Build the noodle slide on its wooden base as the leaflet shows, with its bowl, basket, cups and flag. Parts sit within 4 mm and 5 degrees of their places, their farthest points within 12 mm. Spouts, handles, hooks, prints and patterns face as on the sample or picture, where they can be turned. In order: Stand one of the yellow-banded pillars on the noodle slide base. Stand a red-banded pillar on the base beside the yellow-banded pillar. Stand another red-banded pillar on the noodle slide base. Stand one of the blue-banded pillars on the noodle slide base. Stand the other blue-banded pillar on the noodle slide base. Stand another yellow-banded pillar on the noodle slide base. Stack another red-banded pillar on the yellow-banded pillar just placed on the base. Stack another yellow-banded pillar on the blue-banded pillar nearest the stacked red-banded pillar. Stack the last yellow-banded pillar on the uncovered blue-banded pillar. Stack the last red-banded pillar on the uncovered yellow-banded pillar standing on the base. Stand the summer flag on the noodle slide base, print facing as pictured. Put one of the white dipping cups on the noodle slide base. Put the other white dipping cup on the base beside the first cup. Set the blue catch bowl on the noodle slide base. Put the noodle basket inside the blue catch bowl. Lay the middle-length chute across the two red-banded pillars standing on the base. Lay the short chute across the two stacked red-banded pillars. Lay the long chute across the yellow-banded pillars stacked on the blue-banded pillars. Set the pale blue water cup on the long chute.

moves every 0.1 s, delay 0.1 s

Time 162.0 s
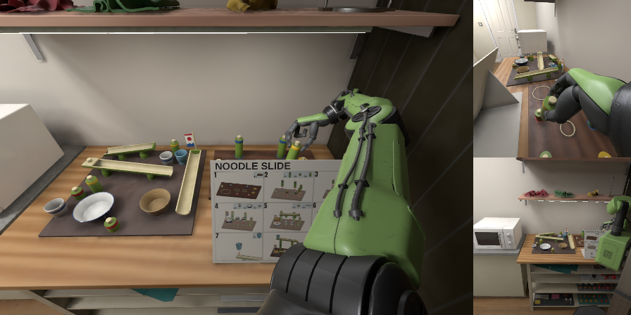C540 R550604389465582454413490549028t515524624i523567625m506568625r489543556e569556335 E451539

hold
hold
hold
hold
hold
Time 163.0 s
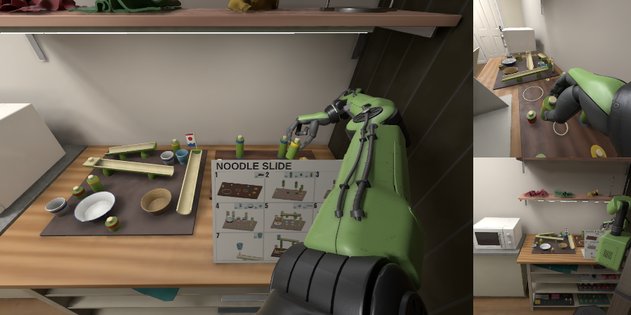C540 R552604397459583463424492565028t515524624i523567625m506568625r489543556e570556334 E451539

R511501525501518495500
R513500525501518495500
R514499525502518494500
R515500525502517493500
R517501525503517493500
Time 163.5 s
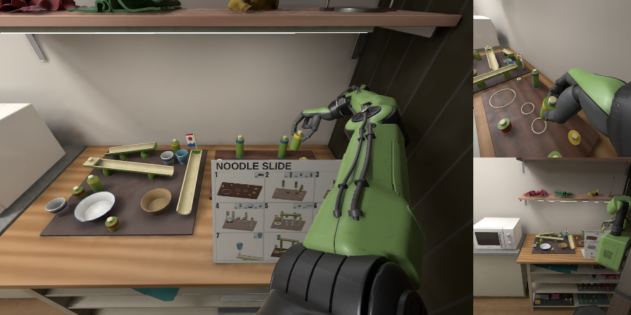C540 R558605410457588478447496585028t515524624i523567625m506568625r489543556e569556335 E451539

R518503524503517493500
R519508522502518493500t500520495
R520517518501518494500
R520525513500517494500
R519532508500516495500
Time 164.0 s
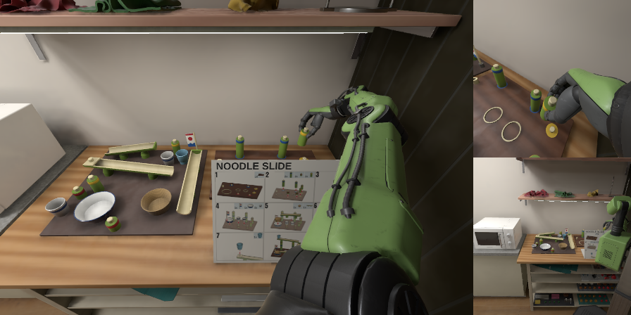C540 R570612423465593495480498598028t513524624i523567625m506568625r489543556e568557335 E451539

R517534503499514497500
R511531499500511498500
R505524499500507498500t503520494
R501514499500503499500
hold
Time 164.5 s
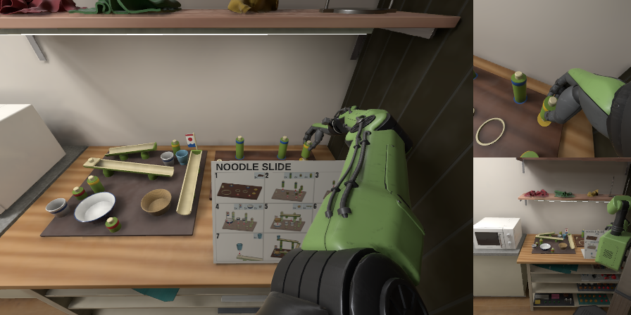C540 R575627423468595500498499600028t513524624i523567625m506568625r489543556e571560334 E451539

hold
R500499500
R500499500500500500500
R500501499
R500503499500501499500
R500505499
R500506499500502500500
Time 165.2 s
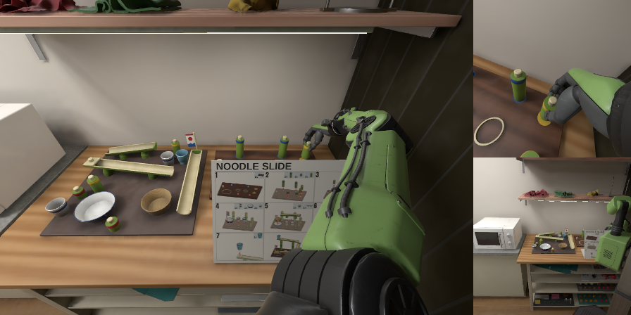C540 R575629423469595501499499600028t514524624i523567625m506568625r489543556e571560333 E451539

R500507500500503500500
R500508501500503500500
R500508500499503500500
R500507500500503500500
R499508499500503500500
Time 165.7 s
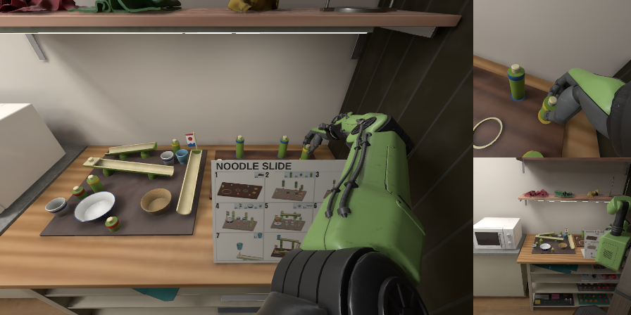C540 R575631423469595502504499600028t514525624i523567625m506568625r489543556e571561333 E451539

R499509499500503500500
R499507500500502500500
R500504500
hold
hold
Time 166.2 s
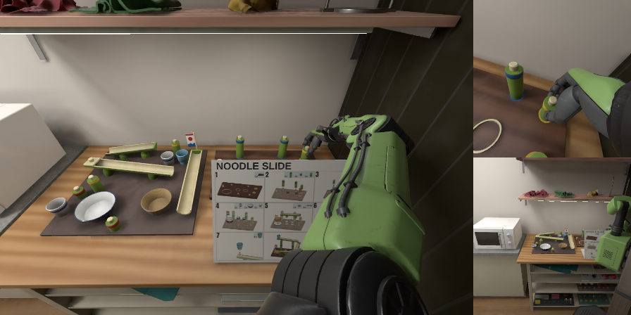C540 R575634424469595504508499600028t514524624i523567625m506568625r489543556e572561334 E451539

R500502499499499500500t501510498i499495499m500495498
R500500500t500501500i500500501m500499500
R499500500500499500500t500498500i500501500m500501500
R499499499500499500500t500498500i500503500m500503500
R499494499500497500500t500497500i500504500m500504500
R499487500500495500500t500493500i500509500m500509500r500499502
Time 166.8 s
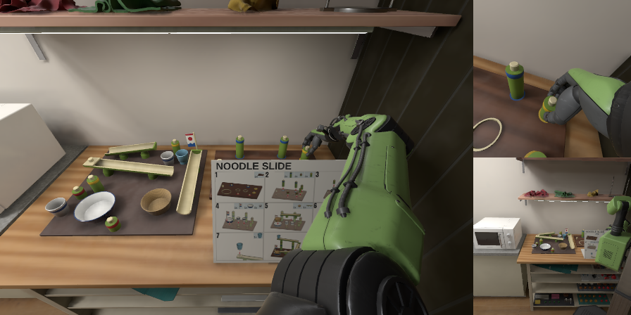C540 R575633423469595502505500600034t514521624i523570625m506571625r489543556e571561333 E451539

R499479501500493500500t501494500r501498506
R499472501500491500500m500505500r501497507
R495463500500488500500r501498506
R489456500500486500500r500499504
R481453499500484501500r500500503
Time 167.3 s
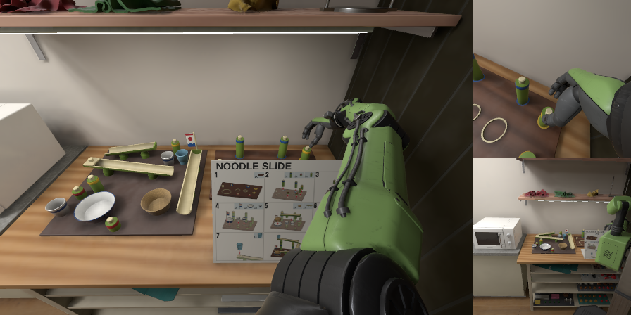C540 R573618423469595497488500599048t515516624i523578625m506578625r490540563e569559335 E451539

R475454496501483502500
R470456495501483503500
R467460493501482504500
R465464491501482505500
R464468489501482505500
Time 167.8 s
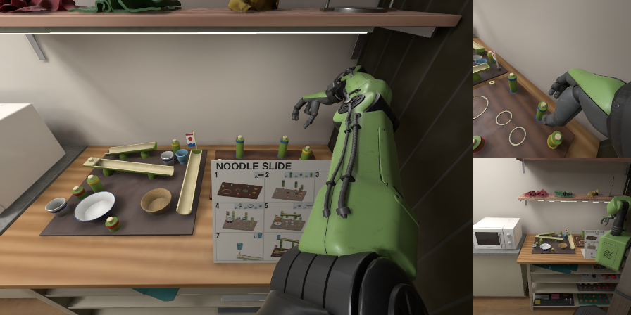C540 R556592420466593487454496589048t515515624i523578625m506578625r490540566e562549338 E451539

R462473487501482506500
R461479485500483507500
R459484483498483506500
R458489481498483505500
R455495479497483505500
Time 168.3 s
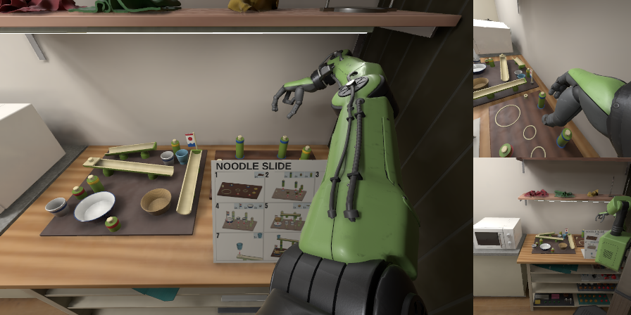C540 R537582412463590476430491571048t515515624i523578625m506578625r490540566e559543338 E451539

R453501476496483504500
R453504474495484502500
R454506473496485501500
R454506473497487502500
R454506472497489502500
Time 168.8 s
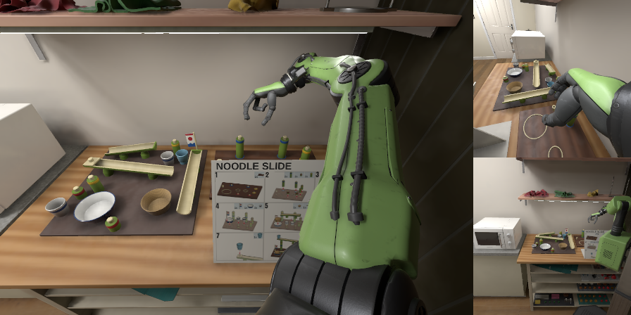C540 R509583396470585457411491545048t515515624i523578625m506578625r490540566e557536338 E451539

R455505471497490501500
R456504469498492500500
R456503469499493500500
R456502468501495500500
R457501467502496500500
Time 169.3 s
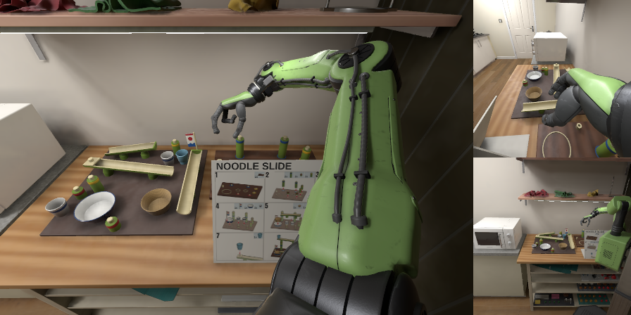C540 R488585380477584451405493531048t515515624i523578625m506578625r490540566e554530337 E451539

R458500466504497500500
R459500465505499502500
R462500464507500504500
R467500465508502506500
R471501466508504508500
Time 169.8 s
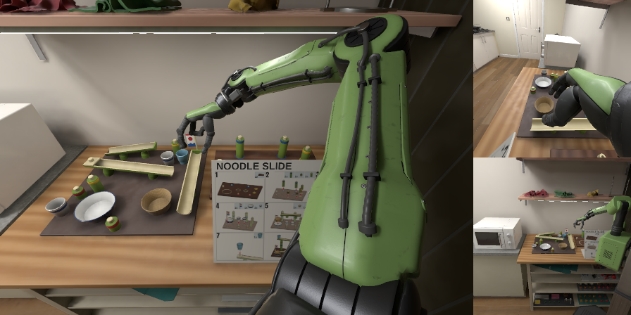C540 R464586359475588460405485527048t515515624i523578625m506578625r490540566e552520333 E451539

R476501469507505511500
R481501472507506513500
R485501475506507514500
R488501477505508515500
R491501480503509516500
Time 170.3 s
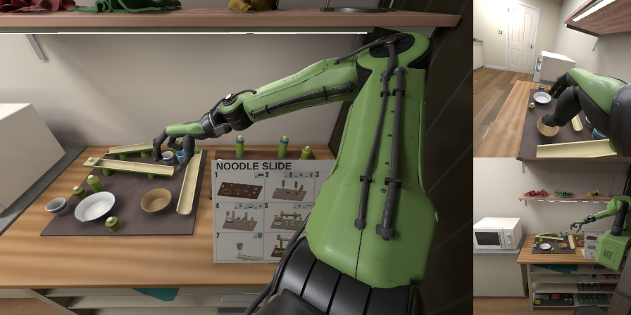C540 R454586345454585473413463533048t515515624i523578625m506578625r490540566e560526333 E451539

R493502482502509516500
R495502486500510515500
R496501489498511515500
R497501491497512514500
R498502493495512513500
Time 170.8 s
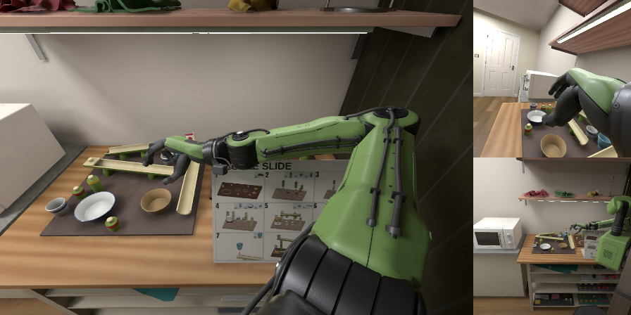C540 R450586337425565487438439550048t515515624i523578625m506578625r490540566e574563332 E451539

R499503495494511513500
R498504496493511513500e497572479
R498505498492512511500e491569477
R498505500491513510500
R497505502490513510500
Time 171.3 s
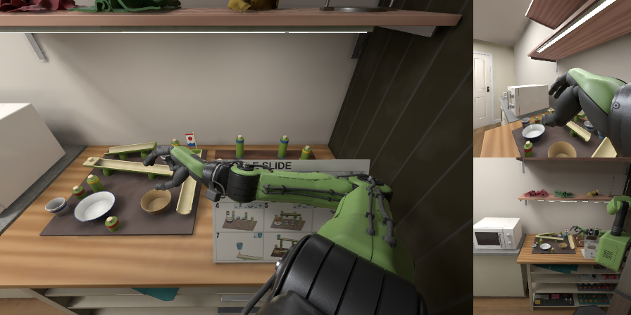C540 R449587336412547497463437568048t515515624i523578625m506578625r490540566e573593323 E451539

R496507504490513508500
R496507506490514506500
R494508508489514503500
R493509510489514500500
R492508511490514496500
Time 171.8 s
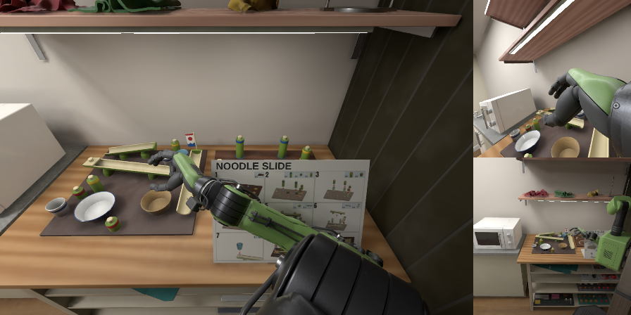C540 R446591340408538512490449586048t515515624i523578625m506578625r490540566e556625305 E451539

R492507511490512492500
R492506510490510490500
R492506509489508488500
R491507507489506487500
R489508503489503486500
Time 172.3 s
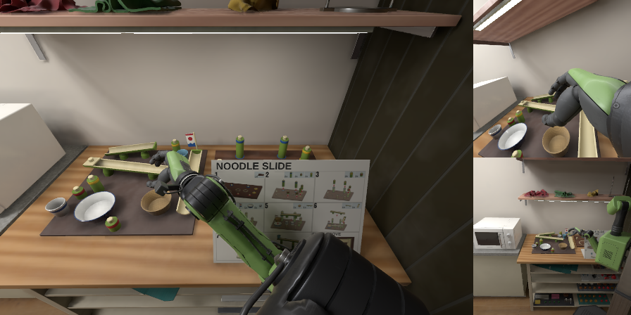C540 R442595346420556520501468595048t515515624i523578625m506578625r490540566e527636298 E451539

R488509499488500486500
R486511494488498485500
R485513490489495486500
R484516485490492487500
R484520481491491488500
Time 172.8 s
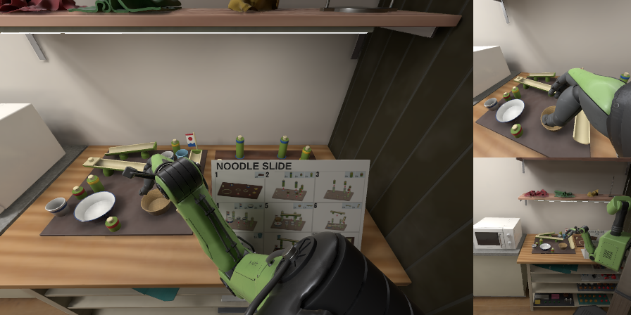C540 R435603342438578503491489599048t515515624i523578625m506578625r490540566e502633298 E451539

R485528476492489491500
R487536473495489495500
R496544475498493500500
R506548481500498503500
R513549489501502504500
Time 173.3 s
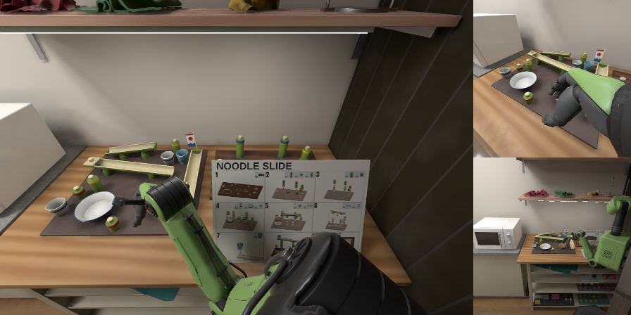C540 R431625328446583486475500597048t515515624i523578625m506578625r490540566e503639279 E451539

R515548496501504504500
R513542502501504503500
R510532505501504501500
R506518505
R502506502500501500500
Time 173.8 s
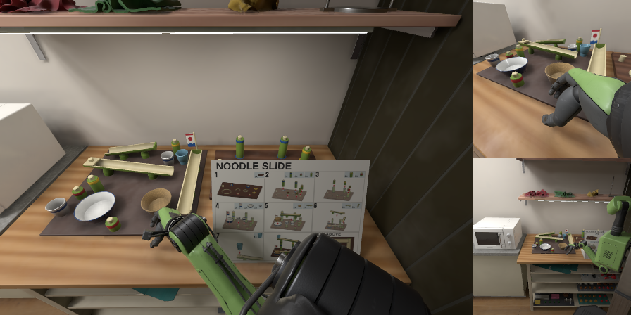C540 R437644329442581491481497598048t515515624i523578625m506578625r490540566e521643269 E451539

hold
hold
hold
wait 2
R501499500
hold
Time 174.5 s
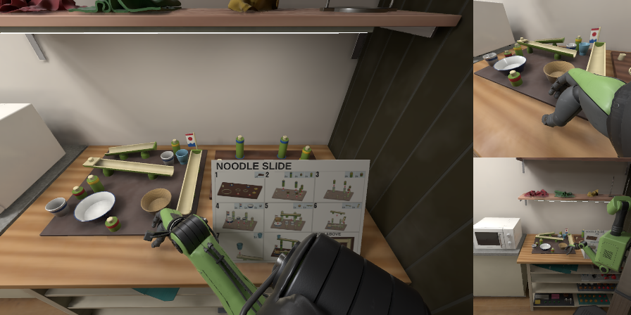C540 R437644329442581491481497598048t515515624i523578625m506578625r490540566e521643269 E451539

R500500500
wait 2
R500499500
R500495500e500495500
R500489500e500489500
R500484500e500483500
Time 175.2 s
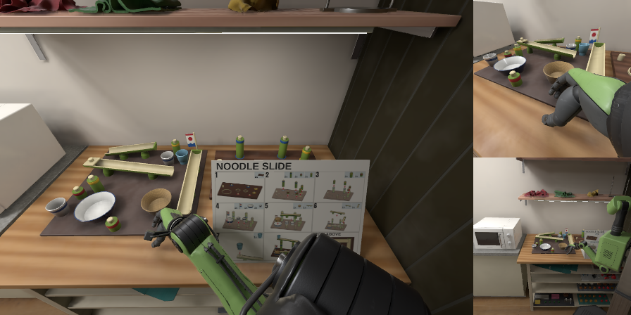C540 R437644329442581491481497598048t515515624i523578625m506578625r490540566e521642269 E451539

R500480500e500480500
R500476500e499479501
R500475500e498479502
R500476500e499479501
R500479500e500479500
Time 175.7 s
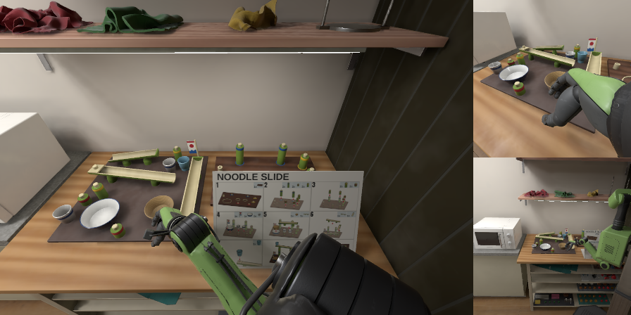C540 R437643329442581491481497598048t515515624i523578625m506578625r490540566e520643270 E451539

R500480500e500479500
R500480500e500480500
R500481500e500480499
R500480500e500480499
R500479499e500480500
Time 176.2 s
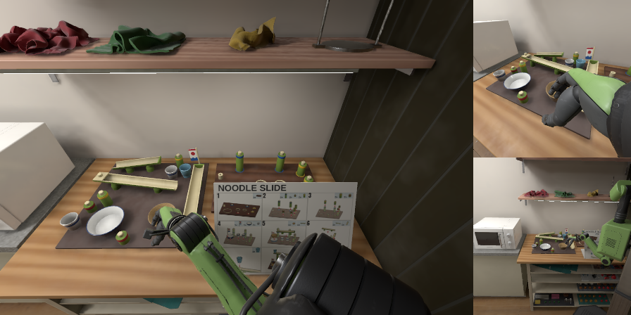C540 R437643329442581491481497598048t515515624i523578625m506578625r490540566e520642270 E451539

R500480500e500480500
R500481500e500480500
R500481500e500480500
R500481500e500480499
R500480500e500480499
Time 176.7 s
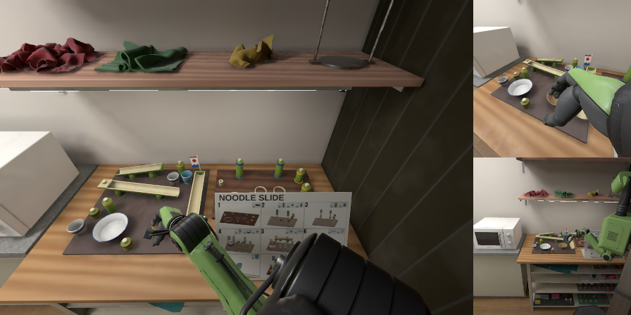C540 R437642329442581491481497598048t515515624i523578625m506578625r490540566e520642270 E451539

R500480499e500480499
R500479500e500480500
R500480500e500480500
R500482500e501480499
R500487500e503480497
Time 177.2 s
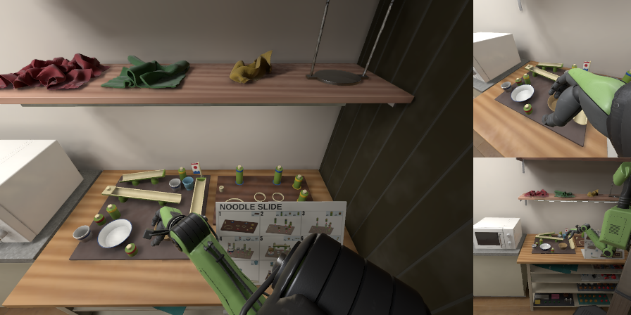C540 R437642329442581491481497598048t515515624i523578625m506578625r490540566e520643270 E451539

R500493500e502487498
hold
R500499500
hold
hold
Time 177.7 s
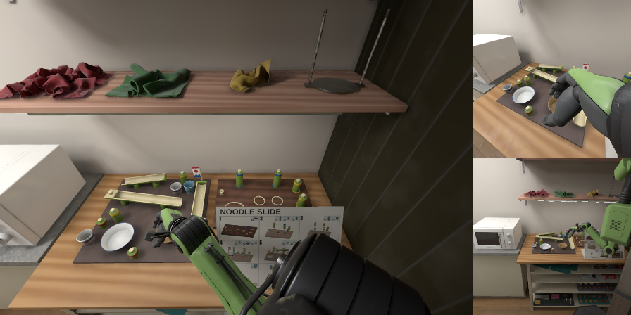C540 R437645329442581491481497598048t515515624i523578625m506578625r490540566e521643269 E451539

hold
E505503
E519511
E534521
E538524
E527517
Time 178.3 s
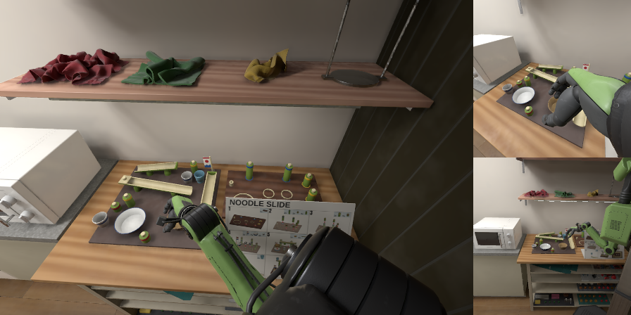C544 R449643336442581497492497600048t515515624i523578625m506578625r490540566e526642267 E457543

hold
hold
hold
hold
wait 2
R489501506500498500500
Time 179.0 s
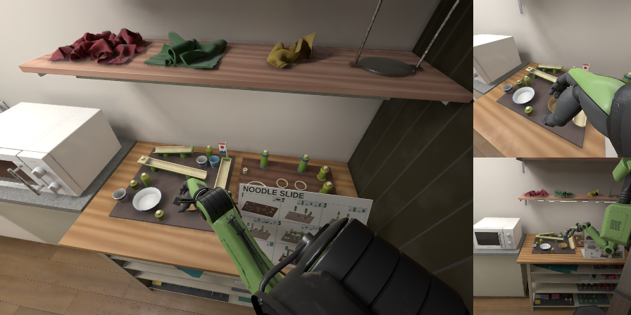C546 R454642338442581500497497600048t515515624i523578625m506578625r490540566e527641266 E460545

R476502512500497500500
R466503516500496501500
R461503519501496502500
R459504520501496502500
R460508519501496502500
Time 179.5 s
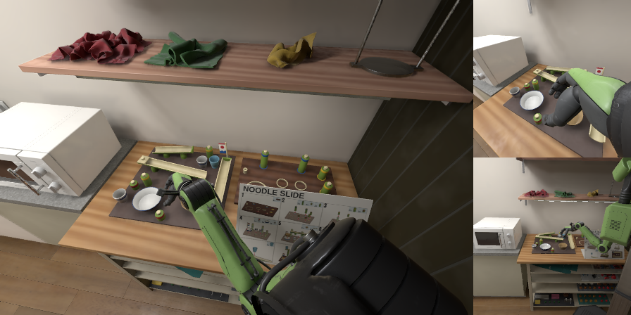C546 R438643346440580497491497599048t515515624i523578625m506578625r490540566e515639271 E460545

R468522515499497500500
R477537510498498498500
R485545507498499498500
R491546504498499498500
R496542502499499498500
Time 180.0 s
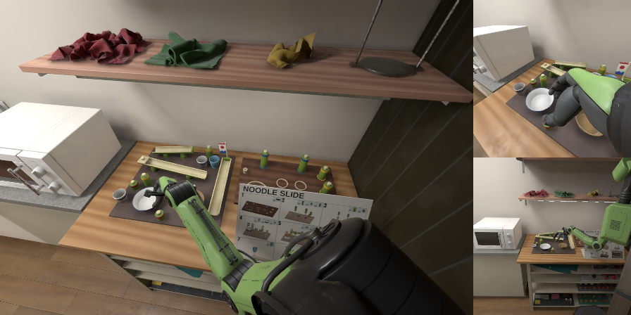C546 R423663352443581492486500599048t515515624i523578625m506578625r490540566e504636277 E460545

R498536501
R500530501
R501523501
R501512501
R500503501500500500500
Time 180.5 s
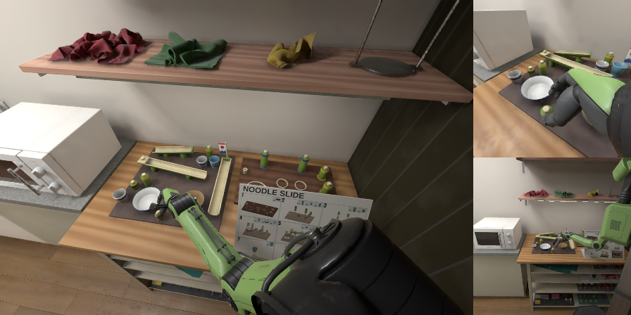C546 R422677352443582492485500599048t515515624i523578625m506578625r490540566e505636278 E460545

hold
hold
R493503502
R487508503500499500500
R490517502
R496525501
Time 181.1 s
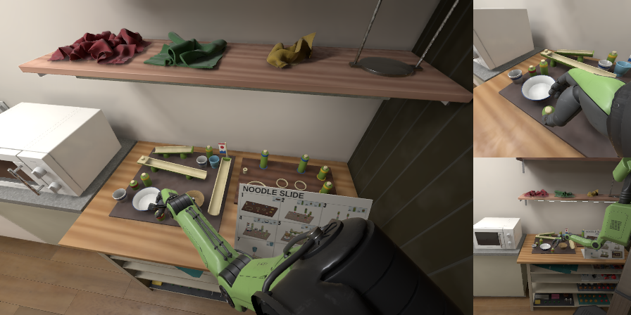C545 R419679353443582491485500599048t515515624i523578625m506578625r490540566e502634280 E460545

R500524500
R501518500
R501514500
R501511500
R500506500
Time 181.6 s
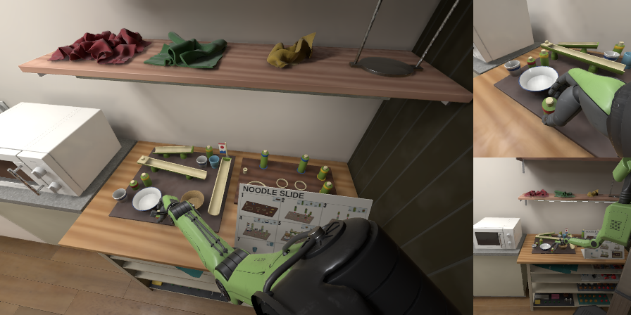C546 R418690353443582491485500599048t515515624i523578625m506578625r490540566e500633282 E460545

hold
hold
Rt500504500i500496500m500496500
Rt500512500i500488500m500488500
Ri500488500
Rt500511500i500489500m500489500
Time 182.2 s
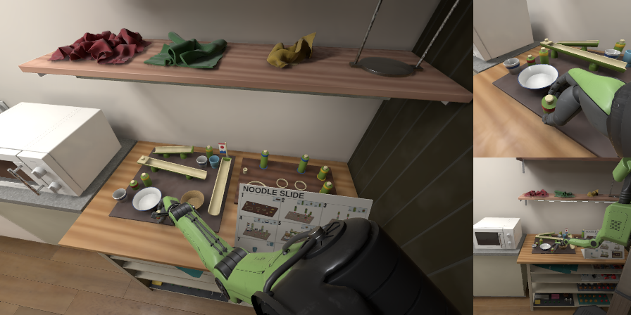C546 R419692353443582491485500599040t515519624i523574626m506574625r490540566e500633283 E460545

Rt500499500i500499500m501500500
Rt501508498i499497498m500498498r500500499
Rt501516496i499493498m500495497r500500497
Rt502521494i499491497m499491496
Rt502519495i499490498r500500497
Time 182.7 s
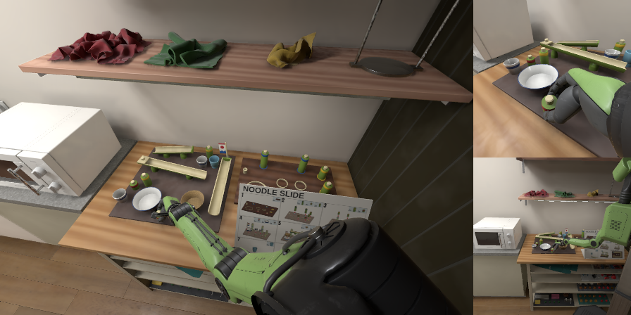C546 R419692353443582491485500599029t515524624i524568625m506569625r490540564e500633282 E460545

Rt502520495i499489497m500490497r500500497
Rt502519495
Rr500500497
Rr500501497
hold
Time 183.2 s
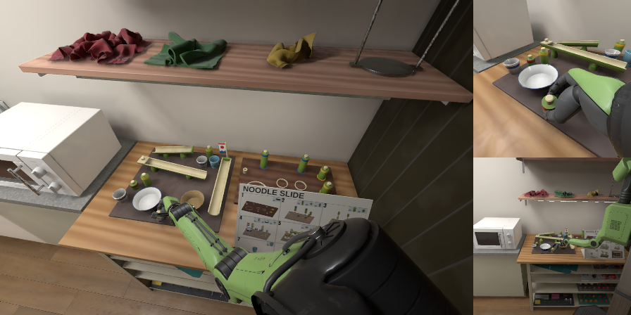C546 R419692353443582491485500599029t515524624i524568625m506568625r490540560e500633282 E460545

R500499500
R500493500r500501498
R501486500
R501479500
R502473500r499501499
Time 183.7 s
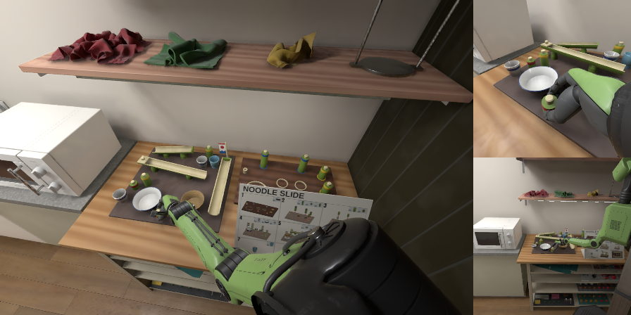C546 R419689353443582491485500599029t515524624i524568625m506568625r490542557e501633282 E460545

R505463502500501500500
R509455504
R516452507500503500500
R522453510500505501500
R529458512500507501500
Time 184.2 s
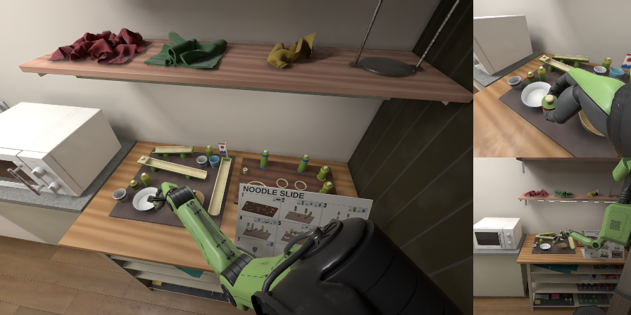C546 R424668355443582493487500599029t515524624i524568625m506568625r489543556e505635280 E460545

R536465513500509500500
R541472514500510500500
R545479515500512500500
R548486516499513500500
R550490517499514499500
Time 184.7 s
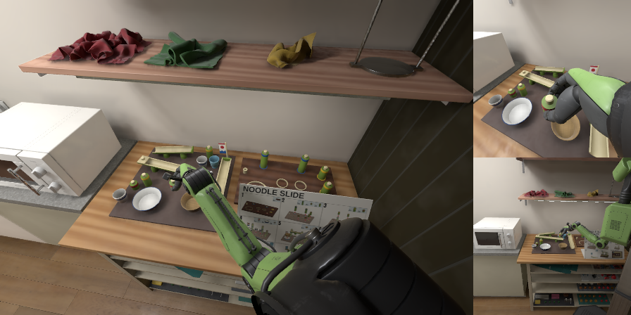C546 R444650363442581503505500600029t515524624i524568625m506568625r489543556e518637285 E460545

R551493517500514499500
R550494517500515499500
R551495517499516499500
R551495517500516499500
R551496517500516499500t503520494
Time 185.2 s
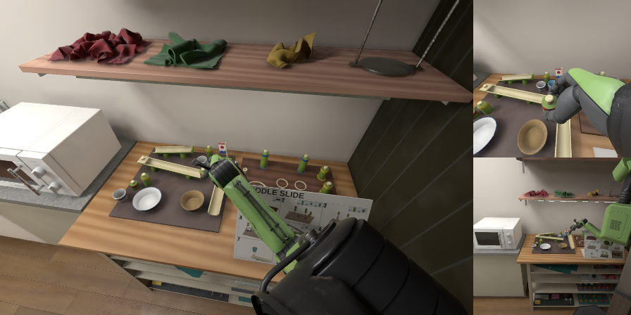C546 R474645374447582519535501593029t515524624i524568625m506568625r489543556e544632294 E460545

R551499516500517500500
R550500516500518500500
R550502516499518499500
R549503515500519499500
R548504514500519500500
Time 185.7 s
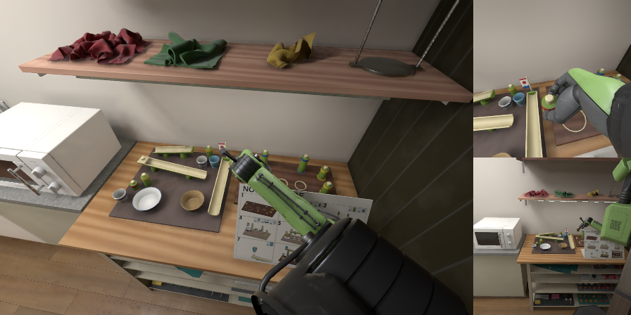C546 R502645384456583535564501577028t516525624i524568625m506568625r489543556e563623300 E460545

R546504513500519500500
R544504513500519499500
R542503512500519499500
R541503512500519499500
R540504511500519499500
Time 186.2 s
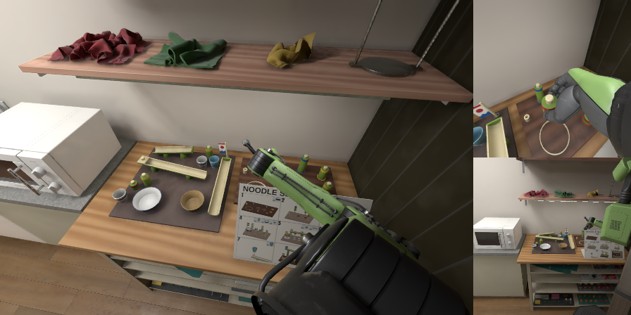C546 R524648391470583547585501552028t516525624i524568625m506568625r489543556e570616303 E460545

R539503511501519500500
R538503510501518500500
R538503509500518499500
R538503509500519499500
R538502509501519499500
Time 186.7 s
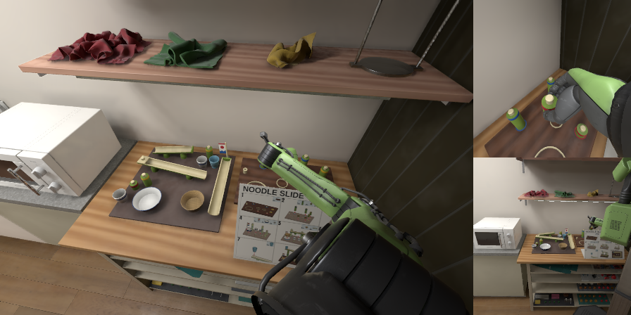C546 R546650398489582556598500519028t516525624i524568625m506568625r489543556e572612307 E460545

R539502509501519499500
R540502509500519499500
R543502510500518499500
R546502510501518499500
R549504509501517500500
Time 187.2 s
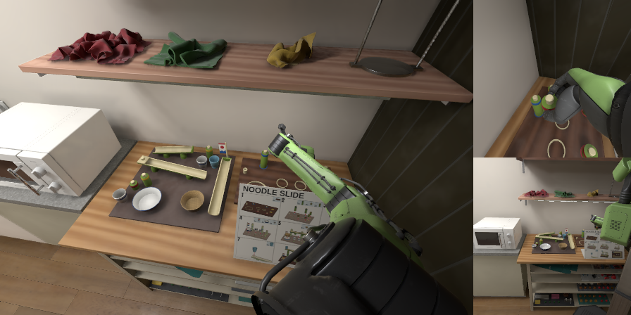C546 R569652403510582556599499484028t516525624i524568625m506568625r489543556e569609313 E460545

R550506508500514500500
R551509507500509499500
R549513505
R539519503500497500500
R528523501500493500500
